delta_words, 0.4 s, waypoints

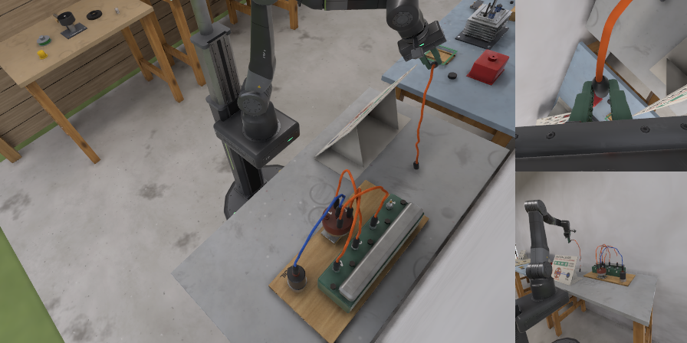R 432 686 850, 57 82 4, -82 56 11, 19. Base. Camera 1976, -11 80 59, 99 14 0

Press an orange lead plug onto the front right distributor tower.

R left 13 up 2 tipnear 2 ccw 2 close 19 B500500500
